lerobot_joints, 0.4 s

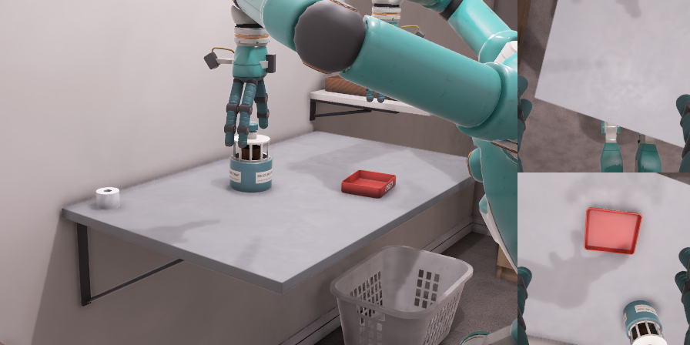R joints 148 91 -82 127 123 -98 -20, 378 -224 956, 0 0 -100, 0 100 0, 126, tips 0 -75 146, 12 74 147, -12 74 147. L joints 138 66 -83 91 -69 97 -33, 545 162 935, 0 0 -100, 0 -100 0, 126, tips 0 75 145, 12 -74 147, -12 -74 147. Torso joints 299. Base. Camera 157 1305 1206, 30 -91 -28, -95 -31 2
{"right_j1.pos": 148.4, "right_j2.pos": 91.0, "right_j3.pos": -82.2, "right_j4.pos": 127.1, "right_j5.pos": 122.7, "right_j6.pos": -97.6, "right_j7.pos": -20.5, "right_grip.pos": 100, "right_thumb_x.pos": 0.0, "right_thumb_y.pos": -74.9, "right_thumb_z.pos": 145.6, "right_index_x.pos": 11.5, "right_index_y.pos": 73.6, "right_index_z.pos": 146.7, "right_middle_x.pos": -11.5, "right_middle_y.pos": 73.6, "right_middle_z.pos": 146.8, "left_j1.pos": 138.5, "left_j2.pos": 65.8, "left_j3.pos": -83.0, "left_j4.pos": 91.3, "left_j5.pos": -69.4, "left_j6.pos": 97.1, "left_j7.pos": -33.5, "left_grip.pos": 100, "left_thumb_x.pos": 0.0, "left_thumb_y.pos": 75.1, "left_thumb_z.pos": 145.4, "left_index_x.pos": 11.5, "left_index_y.pos": -74.0, "left_index_z.pos": 146.6, "left_middle_x.pos": -11.5, "left_middle_y.pos": -74.0, "left_middle_z.pos": 146.6, "t1.pos": 298.6, "forward.pos": 0.0, "left.pos": 0.0, "turn_left.pos": 0.0}

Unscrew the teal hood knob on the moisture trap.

{"right_j1.pos": 148.3, "right_j2.pos": 90.7, "right_j3.pos": -82.3, "right_j4.pos": 126.8, "right_j5.pos": 122.6, "right_j6.pos": -97.6, "right_j7.pos": -20.5, "right_grip.pos": 100, "right_thumb_x.pos": 0.0, "right_thumb_y.pos": -74.9, "right_thumb_z.pos": 145.6, "right_index_x.pos": 11.5, "right_index_y.pos": 73.6, "right_index_z.pos": 146.7, "right_middle_x.pos": -11.5, "right_middle_y.pos": 73.6, "right_middle_z.pos": 146.8, "left_j1.pos": 138.4, "left_j2.pos": 65.8, "left_j3.pos": -83.0, "left_j4.pos": 91.0, "left_j5.pos": -69.5, "left_j6.pos": 97.0, "left_j7.pos": -33.8, "left_grip.pos": 100, "left_thumb_x.pos": 0.0, "left_thumb_y.pos": 75.1, "left_thumb_z.pos": 145.4, "left_index_x.pos": 11.5, "left_index_y.pos": -74.0, "left_index_z.pos": 146.6, "left_middle_x.pos": -11.5, "left_middle_y.pos": -74.0, "left_middle_z.pos": 146.6, "t1.pos": 298.6, "forward.pos": 4.1, "left.pos": 4.1, "turn_left.pos": -1.2}
